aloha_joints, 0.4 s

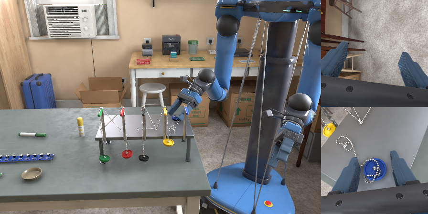R joints -11 -1 130 -20 -80 -160, 549 -199 158, 77 -20 -61, -24 -97 0, 56. L joints 4 4 122 3 -76 106, 591 239 138, 77 0 -64, -61 -34 -72, 94. Torso joints 584. Camera 1375 388 636, -71 -58 -40, -63 78 0
[0.072, 0.066, 2.123, 0.060, -1.320, 1.854, 1.00, -0.200, -0.011, 2.260, -0.357, -1.400, -2.795, 0.60, 0.584]

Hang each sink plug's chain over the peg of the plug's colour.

[0.072, 0.067, 2.123, 0.060, -1.320, 1.854, 1.00, -0.195, -0.013, 2.261, -0.346, -1.395, -2.805, 0.40, 0.584]
